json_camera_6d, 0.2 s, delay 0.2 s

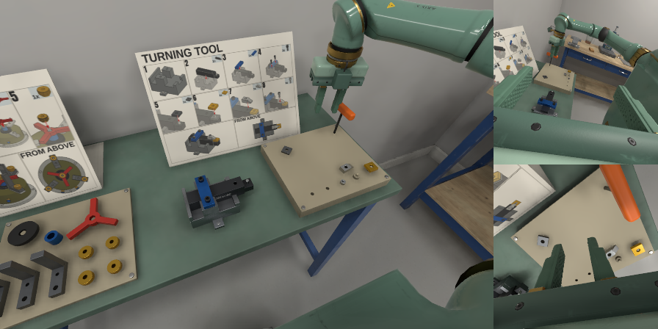R 204 -146 590, 0 65 76, 100 1 0, 32. L -334 -32 200, 91 -27 31, 41 61 -67, 110. Base. Head -21 50. Camera 487, 0 -64 -76
{"right": {"position": [0.204, -0.146, 0.590], "rotation": [0.005, -0.756, 0.654, 1.000, 0.006, 0.000], "gripper": 0.032}, "left": {"position": [-0.334, -0.032, 0.200], "rotation": [0.014, -0.743, -0.669, 0.411, 0.614, -0.673], "gripper": 0.110}, "base": [0.000, 0.000, 0.000], "head": [-0.372, 0.870]}

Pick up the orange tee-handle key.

{"right": {"position": [0.258, -0.176, 0.621], "rotation": [-0.285, -0.727, 0.625, 0.959, -0.214, 0.188], "gripper": 0.036}, "left": {"position": [-0.335, -0.032, 0.201], "rotation": [0.014, -0.743, -0.669, 0.411, 0.614, -0.674], "gripper": 0.110}, "base": [0.000, 0.000, 0.000], "head": [-0.371, 0.870]}
